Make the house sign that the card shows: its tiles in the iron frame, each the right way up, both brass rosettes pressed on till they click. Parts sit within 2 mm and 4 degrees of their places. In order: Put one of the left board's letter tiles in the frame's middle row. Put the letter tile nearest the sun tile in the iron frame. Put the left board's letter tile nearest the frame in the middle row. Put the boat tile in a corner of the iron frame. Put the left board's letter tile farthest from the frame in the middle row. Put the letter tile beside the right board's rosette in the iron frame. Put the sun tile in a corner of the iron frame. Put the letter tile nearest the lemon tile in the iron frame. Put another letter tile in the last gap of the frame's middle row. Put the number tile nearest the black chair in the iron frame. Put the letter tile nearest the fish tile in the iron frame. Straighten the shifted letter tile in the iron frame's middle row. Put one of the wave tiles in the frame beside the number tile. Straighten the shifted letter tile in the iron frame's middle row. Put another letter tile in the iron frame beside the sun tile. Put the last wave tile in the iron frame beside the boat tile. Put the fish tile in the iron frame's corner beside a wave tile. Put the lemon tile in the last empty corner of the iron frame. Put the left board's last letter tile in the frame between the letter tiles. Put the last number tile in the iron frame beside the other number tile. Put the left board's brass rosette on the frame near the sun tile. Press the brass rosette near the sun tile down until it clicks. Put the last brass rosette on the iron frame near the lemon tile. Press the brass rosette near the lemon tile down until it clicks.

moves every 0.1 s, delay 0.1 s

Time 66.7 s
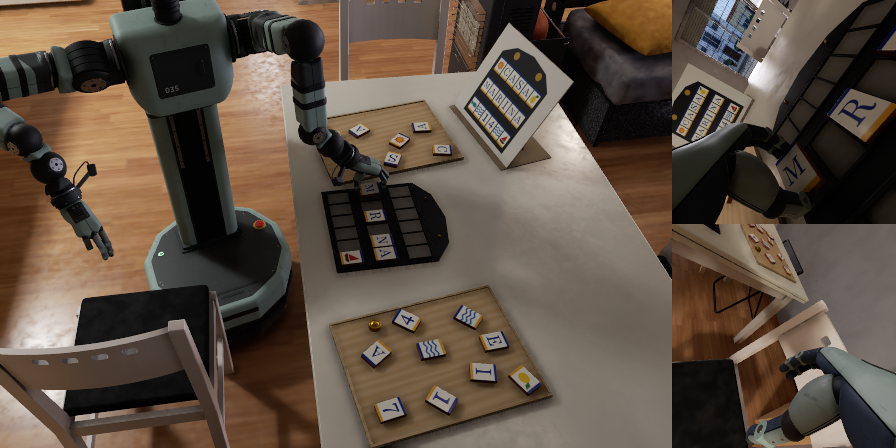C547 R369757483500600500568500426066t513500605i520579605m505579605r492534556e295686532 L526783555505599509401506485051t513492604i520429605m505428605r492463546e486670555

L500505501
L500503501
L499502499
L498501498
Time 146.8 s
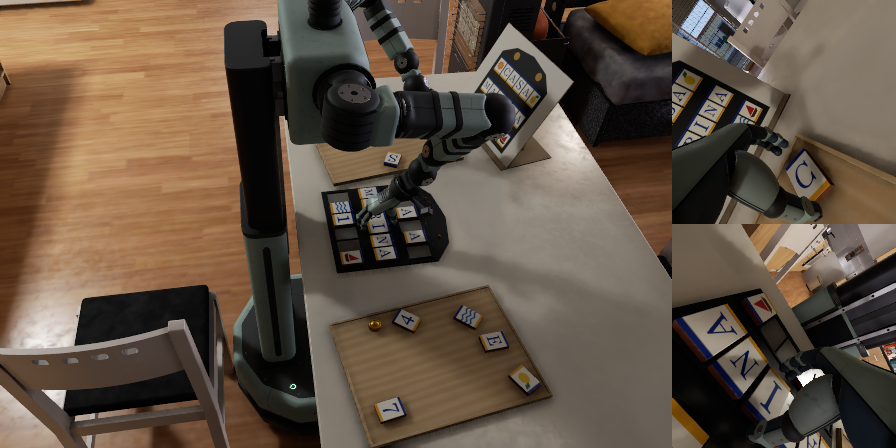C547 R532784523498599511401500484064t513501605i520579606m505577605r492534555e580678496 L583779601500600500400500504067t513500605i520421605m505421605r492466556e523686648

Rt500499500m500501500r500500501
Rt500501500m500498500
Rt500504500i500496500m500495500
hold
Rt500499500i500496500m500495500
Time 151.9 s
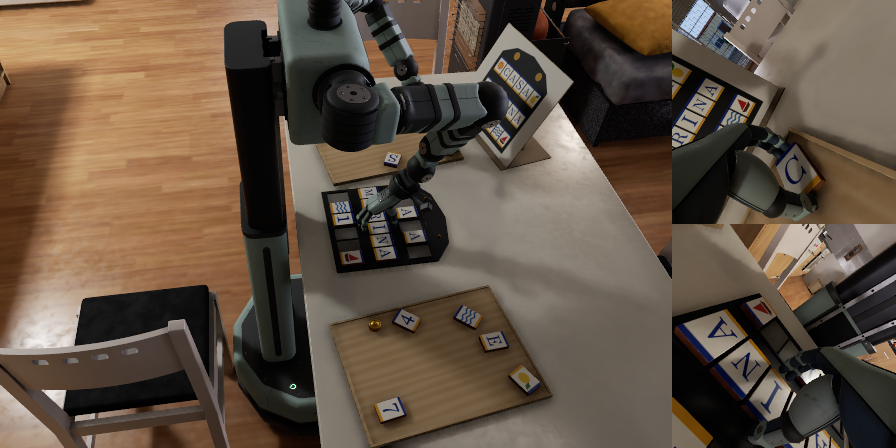C547 R532785523499600501401500483065t513500605i520577605m505577605r492534551e578676504 L584785602500600500400500504054t513494604i520428605m505427605r491466555e524689646

Rt500501500r500500503 Lt500492500i500503500m500503499r500500498
Lt501485499i500505500m500505499
Lt501485499i500506500m500506499r500500497
R499499499t500499500i500502500m500502500 Lt501485498i499508499m500508499
R499494499 Li499509499r500500498
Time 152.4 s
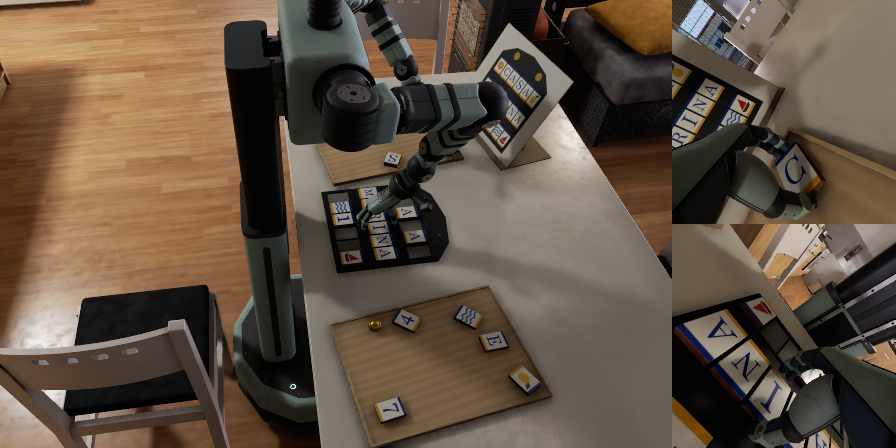C547 R532785523499600501401500483064t513501605i520577605m505578605r492534555e578676504 L584785602500600500400500504052t513493605i520429605m505428605r491466553e524689646

R499487499t500499500m500501500 Lt501485499r500500498
R501484497500503500500 Lr500500498
R503484494500508500500
R506486490500515500500 Lr500500498
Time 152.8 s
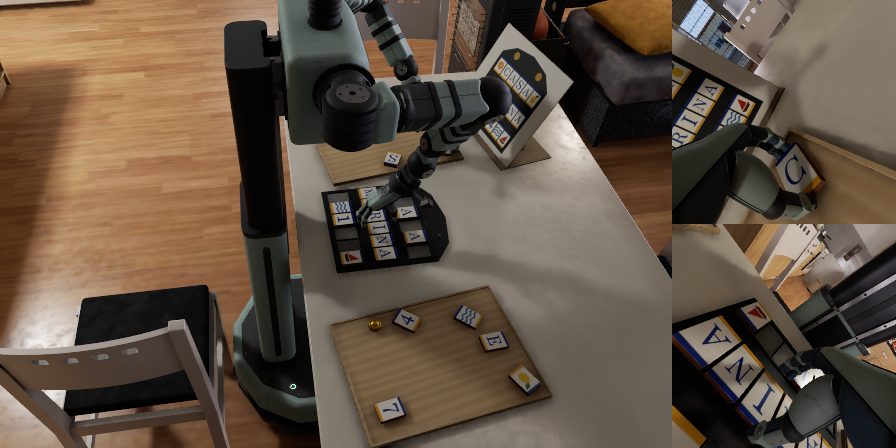C547 R532781522499600501401500485067t513500605i520579605m505579605r492534555e579673503 L584785602500600500400500504051t513493604i520429605m505429605r492466551e524689646

R509489485500522500500e512495456 L499498499
R513494479500531500500e511501440 L499493499
R515498475500538500500e506503430 L499487498r500499498
R516500473500541500500e499504426 L497484495500499500500
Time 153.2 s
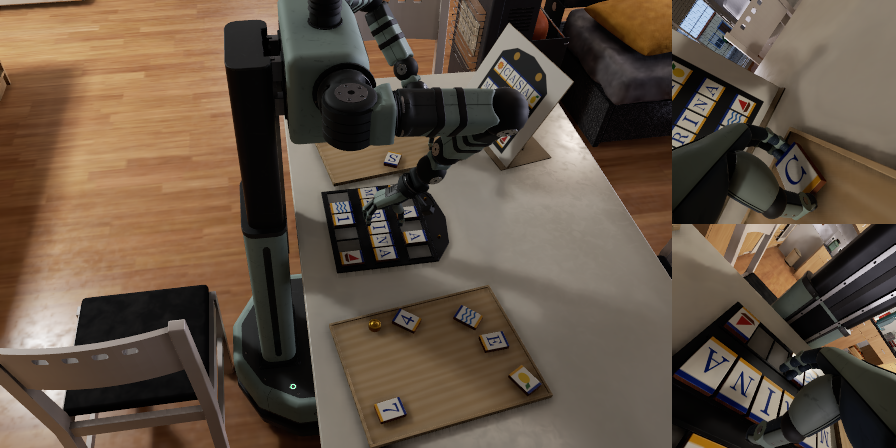C547 R536776517500600501401500516067t513500605i520579605m505579605r492534555e583670485 L584784602500600500400500504051t513493605i520429605m505429605r492466549e524688646

R516500474500540500500e492502428 L494485491
R517500474500541500500e484503428 L489488484501498499500
R518499474500541500500 L485490476502497499500r500499500
R516500473500541500500 L479494466502497499500
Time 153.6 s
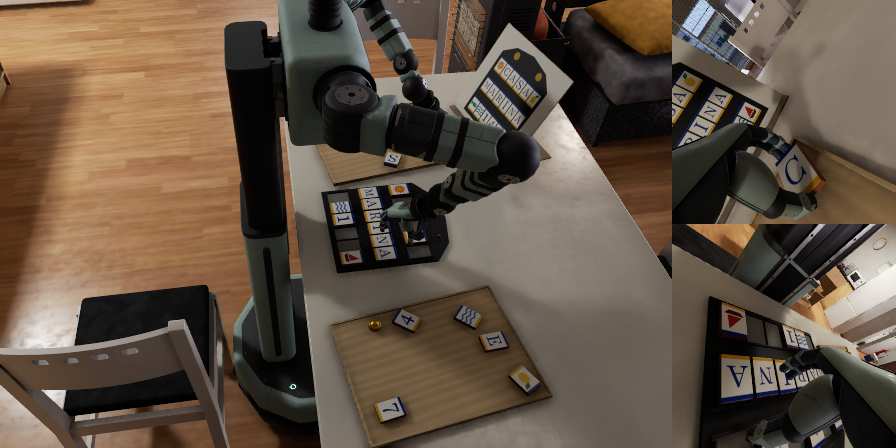C547 R544776506500600500428500569067t513500605i520579605m505579605r492534555e580671454 L582778599500600500400500502051t513493605i520429605m505429605r492465547e523686648

R517500473500541500500 L475498459502496498500
R517500474500540499500 L474499456502496498500e513524483
R517500474500541499500 L473500455502496498500
R516500475500540500500 L474500457502496498500
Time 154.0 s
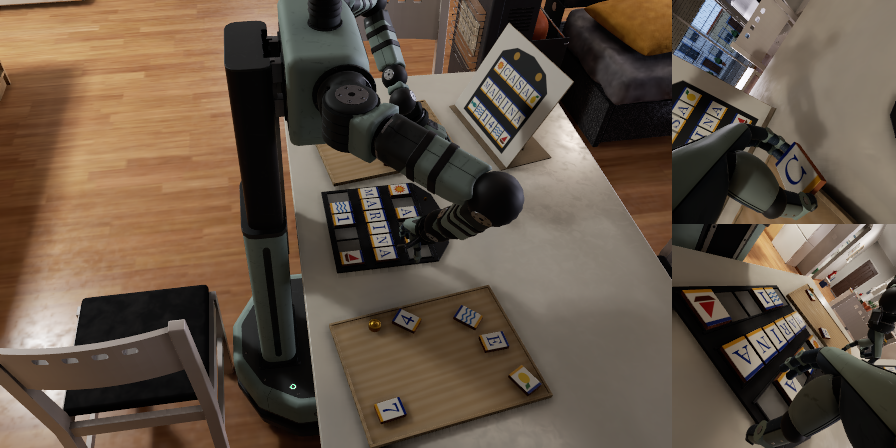C547 R551776495500600500480500598067t513500605i520579605m505579605r492534555e567672430 L572776583502600503400502497051t513493605i520429605m505429605r492464547e527693643

R515500476500538500500e464506469 L474500459502496498500
R517500476500539500500e465506474 L475500461503495498500e567497432
R517500475500540500500 L475499461503495498500e547502433
R516499475500540500500 L475500463502496498500e523513445
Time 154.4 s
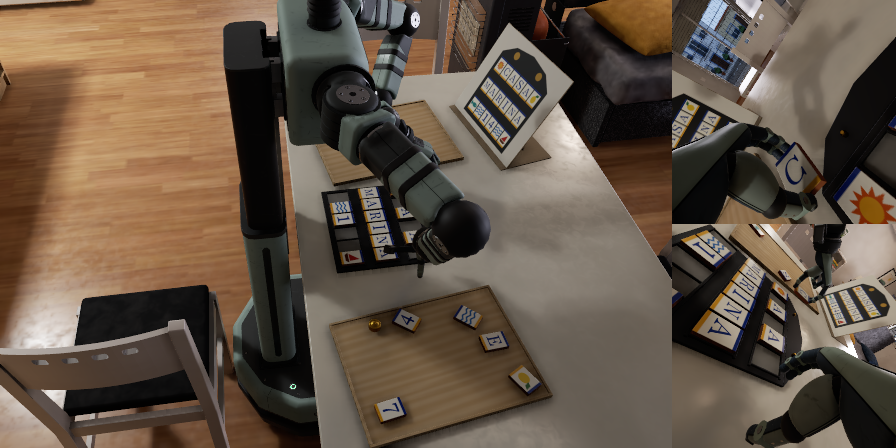C547 R558776484500600500537500593067t513500605i520579605m505579605r492534555e551674416 L561777565504600506401504491051t513493605i520429605m505429605r492464547e550696621

R515499475500541500500 L477502467501496499500e508520457
R516499476500541499500 L482504475501497499500e499520470
R517499476499541499500 L488506482501498499500e496517479
R517499476499541500500 L493506489e496512487
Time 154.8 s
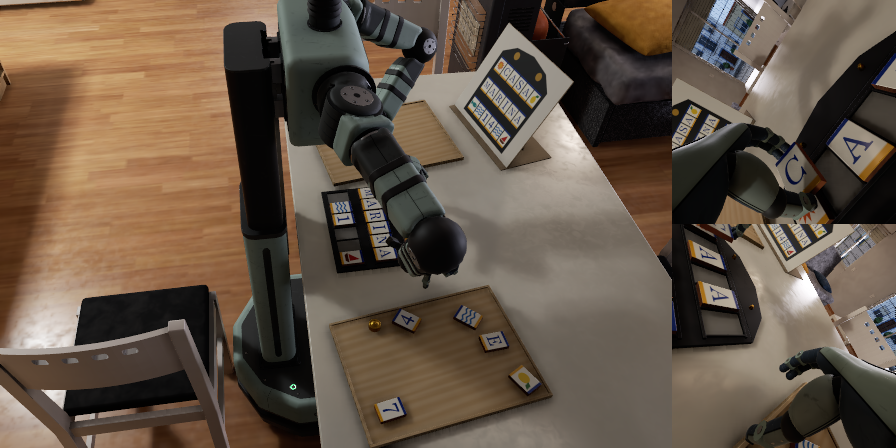C547 R565776473500600500583500556067t513500605i520579605m505579605r492534555e542676411 L552777551505599509401507486051t513493605i520429605m505429605r492464547e557702601

R517500476500541500500 L495505493500499500500
R517500476500541500500 L497503497
R516500476499540500500 L498502499
R514499479499535499500
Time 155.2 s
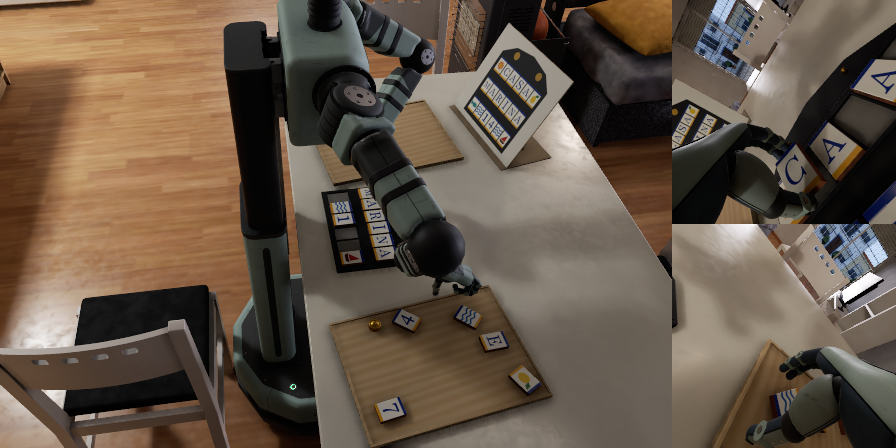C547 R572776463499600501600501500067t513500605i520579605m505579605r492534555e543679412 L550780548505599510402507484051t513493605i520429605m505429605r492464547e555705597

R511500484500528499500
R509502487500522500500e498507502
R507503489499518500500e499511502
R504503490499515500500
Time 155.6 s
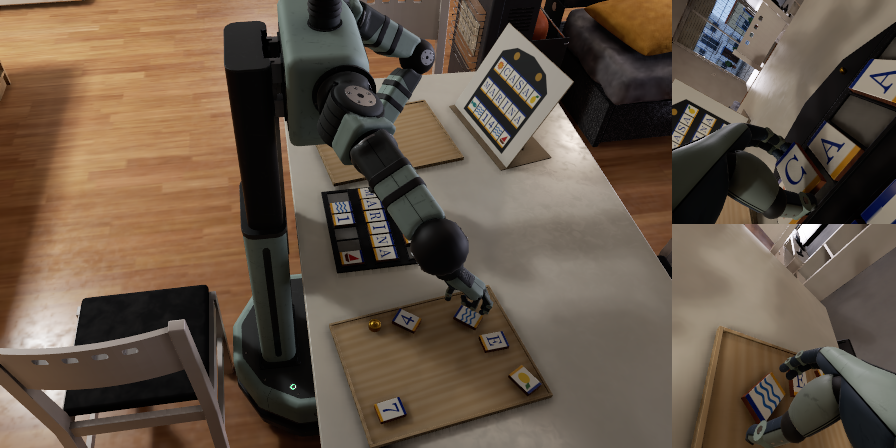C547 R578777455500600501591500458067t513500605i520579605m505579605r492534555e544679413 L550780547505599510402507484051t513493605i520429605m505429605r492464547e555706597

R502502494500510500500
R500501497500505500500
hold
R499500500
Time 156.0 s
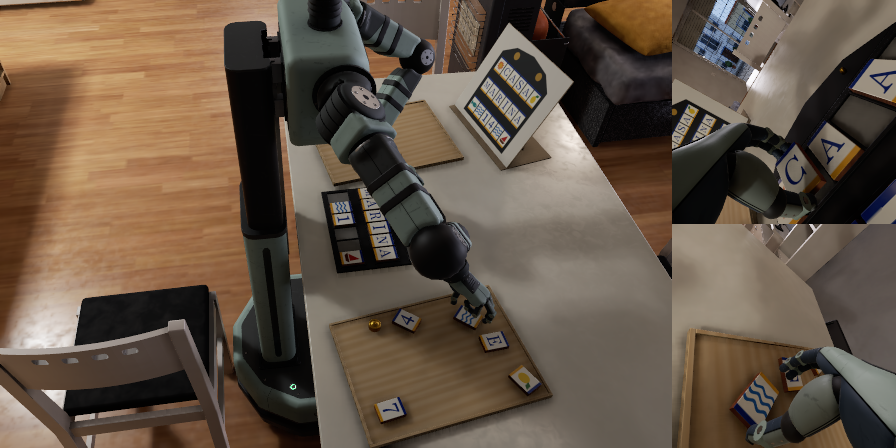C547 R580778452500600500583500444067t513500605i520579605m505579605r492534555e544683414 L550780547505599510401507484051t513493605i520429605m505429605r492464547e555706597

hold
hold
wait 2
R498499502 L499500502
L499500503
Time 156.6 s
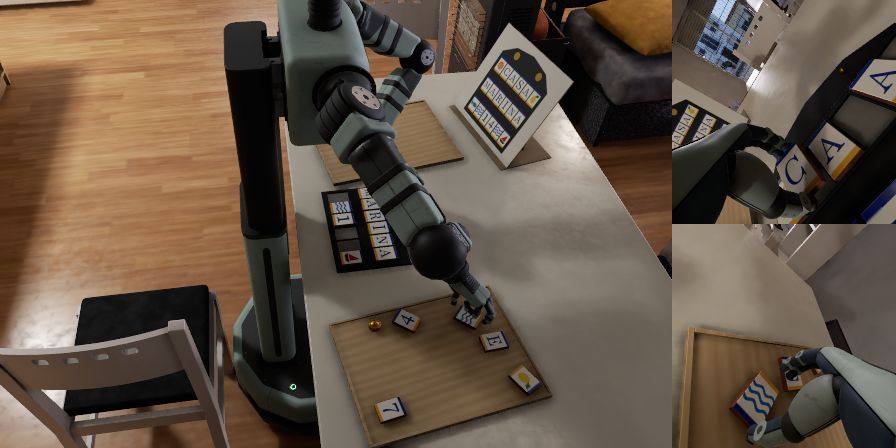C547 R580778452500600500583500444067t513500605i520579605m505579605r492534555e544683414 L550780547505599510402507484051t513493605i520429605m505429605r492464547e555706597

R499499502
hold
hold
R499506500 L499502500
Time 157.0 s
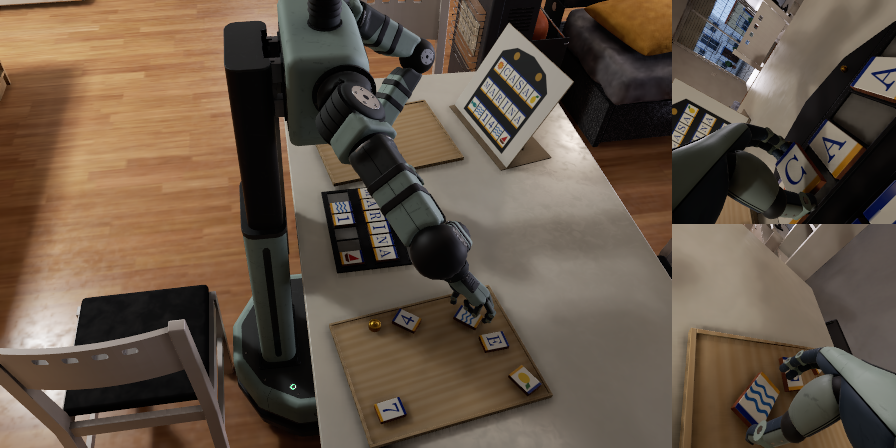C547 R580778453500600500583500444067t513500605i520579605m505579605r492534555e545684414 L550780548505599510401507484051t513493605i520429605m505429605r492464547e555705597

R500511499 L499504500
R501512500 L499506500
R500511500t500502500i500498500m500498500 L499506501
R499508501t500503500 L499505501
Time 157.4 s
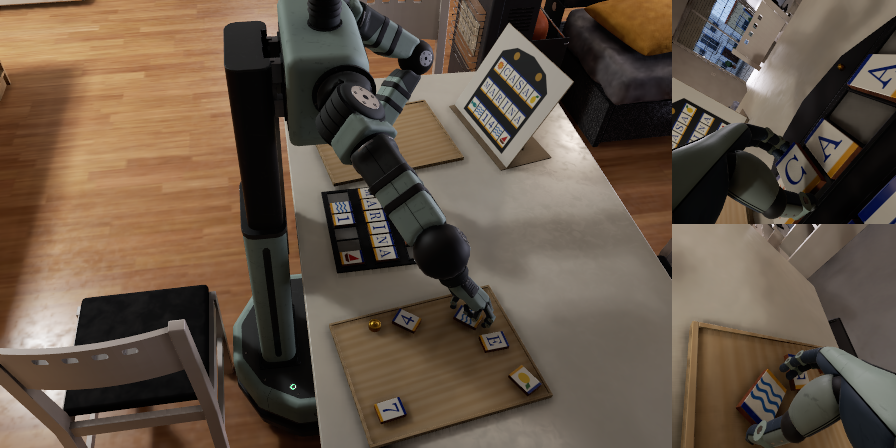C547 R580783452500600500583500444067t513500605i520579605m505579605r492534555e546685416 L550782548505599510402507484051t513493605i520429605m505429605r492464547e555706597

R499504501t500508500i500495500m500496500r500500499 L499504501
Rt500502500i500497500r500500501 L498502499
Rt500504500i500495500m500495500r500500501 L497501498500500501500
Rt500504500i500494500m500495500 L498501499497500502500
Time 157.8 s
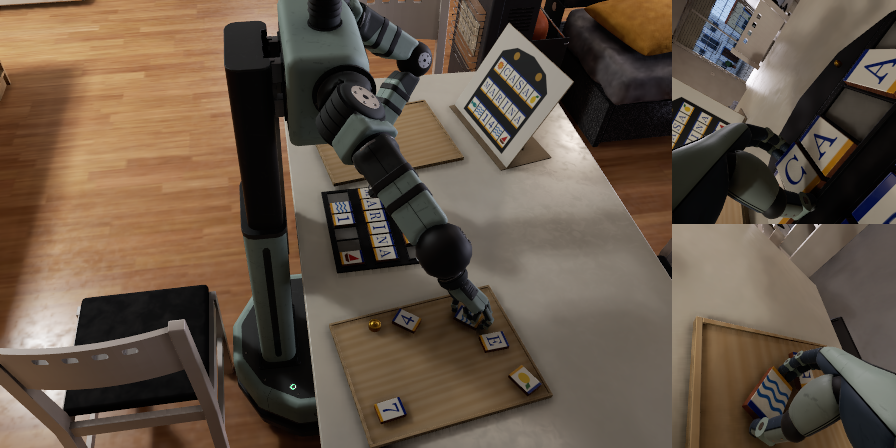C547 R580784452500600500583500444058t513505605i520575605m505575605r492534555e547685417 L550784548505599510402507484051t513493605i520429605m505429605r492464547e554708597

Rm500495500 L499502501494500503500
Rt499500500i500499500m500499500 L499501501493500504500
Rt500506500i500497500m500498500r500500499 L499501501494500503500t501488499i500506500m500505499
Rt501512499i500495500m500496499r500500497 L499500501496500502500t501496500i500502500m500502500
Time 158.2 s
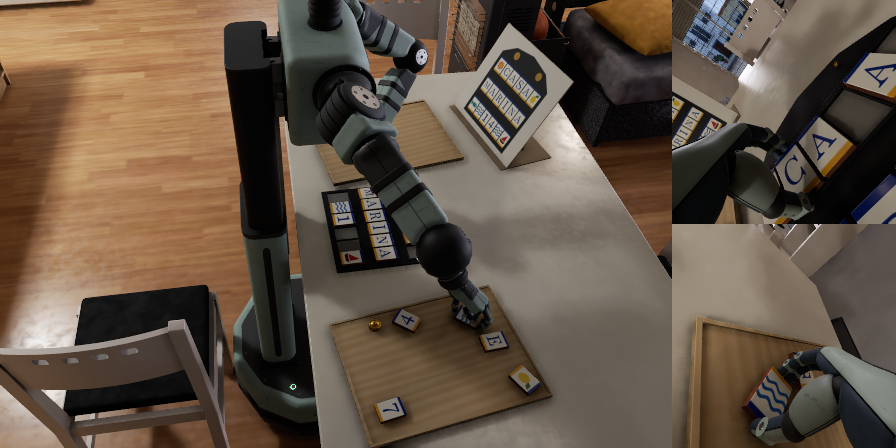C547 R580784452500600500583500444054t513505605i520572605m505572605r492534556e547685417 L550785548500600503401501483051t512493605i519429605m505429605r492464547e552708602

Rt501516499i500493500m500494499 Lt500501500i500499500m500500501
L498500500m500499500
Rt501515499i499491500m500492499r500500498 Lt500501500
Rr500500498 Lt500501500i500499500m500499500
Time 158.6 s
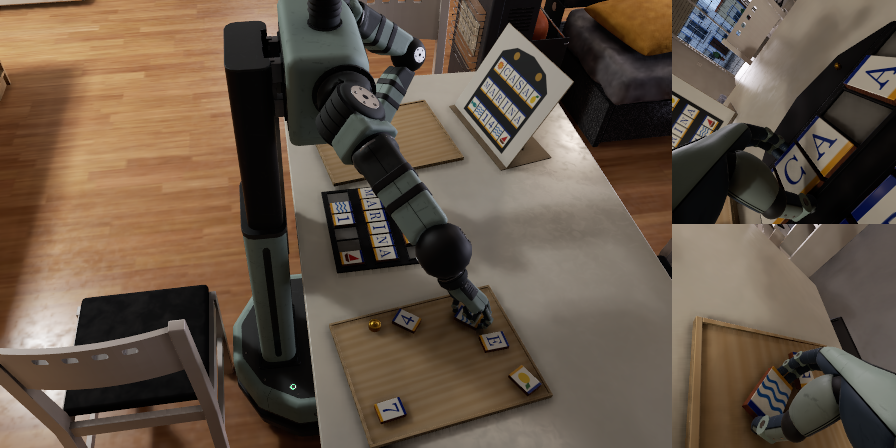C547 R580784452500600500583500444052t513508604i520571605m505572605r492534553e547685417 L550785548499600500401499483055t512494605i519427605m505427605r492464547e551709605

Rr500500498 Lt500503500i500497500m500498500
Rr500500498 Lt500505500i500494500m500495500r500501502
Lt500504500i500496500m500495500r500501504
Rr500500498 Lm500497500r500501505
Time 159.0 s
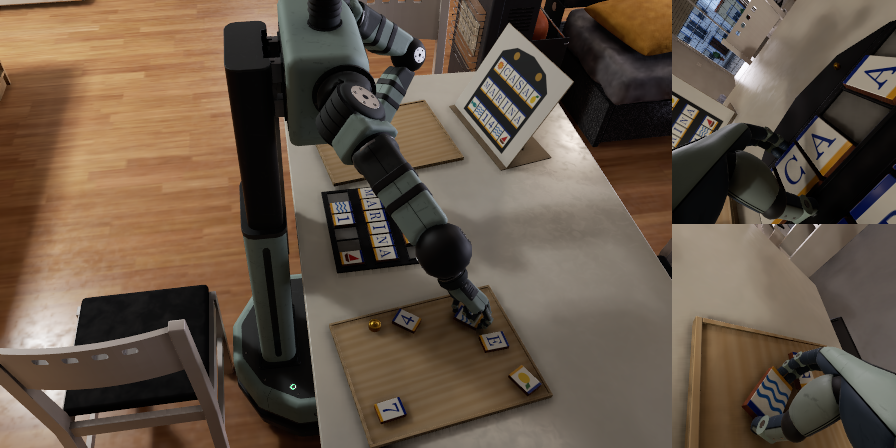C547 R580784452500600500583500444051t513507605i520571605m505571605r492534551e547685417 L550785548499600500401499484062t512498605i520423605m505424605r492465548e550709604

R499498500 Lr500501505
R499493500 Lr500501504
R499487501r500501498
R497484503500497500500
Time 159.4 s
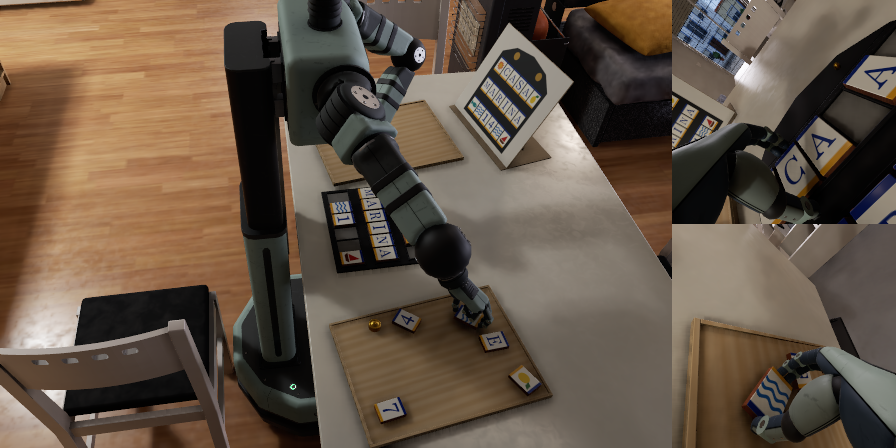C547 R580783452500600500583500444051t513507605i520571605m505571605r492534549e547685416 L550785548499600500401499484065t512499605i520422605m505422605r492466554e550709604

R494485504500493500500 Lr500500501
R491489507500488500500
R489491509500484500500r500501499
R487493510499481500500e498492497 L499498501t500501500i500499500m500499500
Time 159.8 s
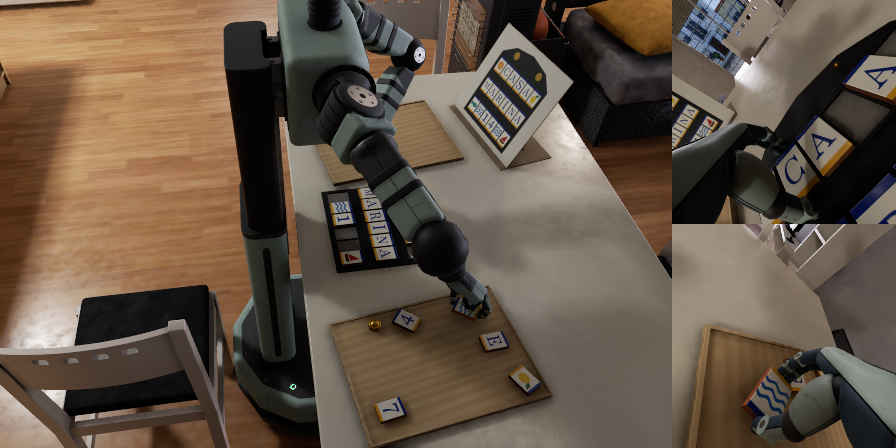C547 R578778454500600500589500455051t513507605i520571605m505571605r492535547e545680413 L550785548499600500401499483065t512499605i520422605m505422605r492467555e550709604

R485496512499478499500e499499499 L499494501
R484498513499474499500 L499491501
R483499514500471499500 L500489502
R480499517500466499500 L500487507
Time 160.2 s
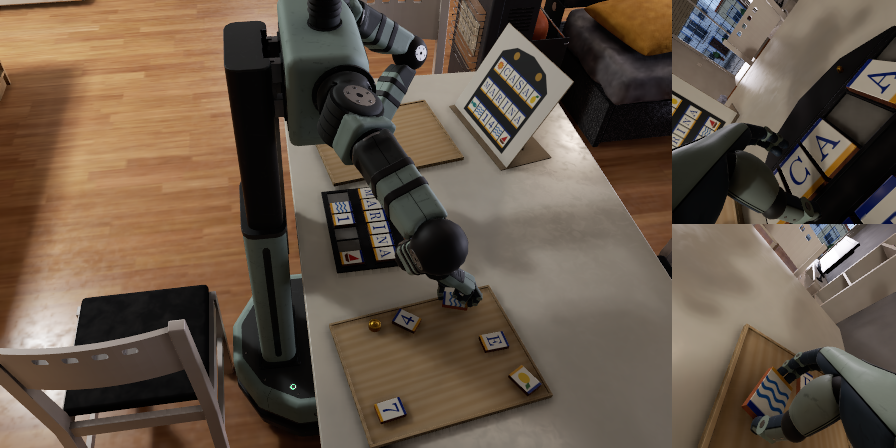C547 R572776459500600499599500487051t513507605i520571605m505571605r492536547e544679413 L550782548499600500401499484066t512500605i520421605m505421605r492467555e551707605

R476499519499461498500 L501485515500501500500
R474499521499460498500 L503486527500503500500
R474499521500459499500e493493496 L505488540500504500500
R474499521500459499500e495491496 L508491554500505500500
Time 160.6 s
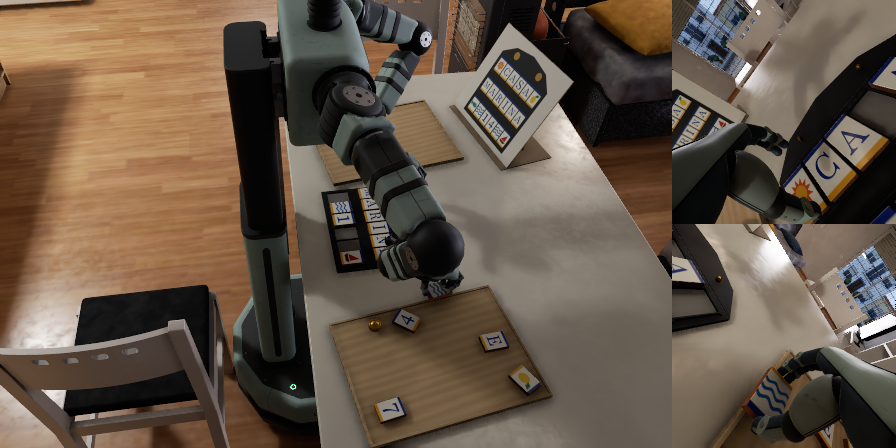C547 R562776467503600499591498542051t513507605i520571606m505571605r492536547e542678412 L551777556499600500401500487066t512500605i520421605m505421605r492467555e554700609

R474499521500459499500e501491499 L509493562500506500500
R474499521500459499500e508492503 L509494566500506500500
R475500520500459499500e515493507 L509494567500506500500
R475500519500460499500e524494513 L509494567500506500500
